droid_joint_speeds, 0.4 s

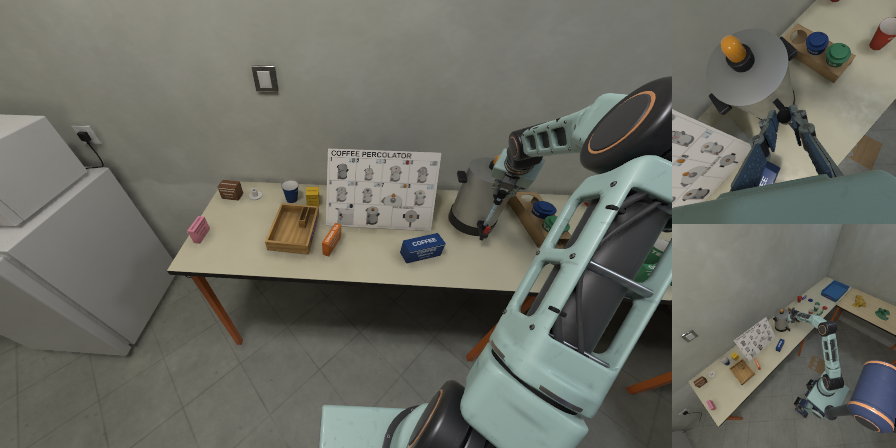R joints 39 43 20 81 -42 27 -141, 677 -352 264, 47 -34 -82, -58 -81 1, 23. Torso joints 412. Base. Camera 1 139 771, 71 3 -71, 4 -100 0

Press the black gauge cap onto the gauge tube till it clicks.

[-0.02, 0.12, -0.02, -0.10, -0.02, -0.03, 0.00, 1.00, 0.000, 0.000, 0.000, 0.000]
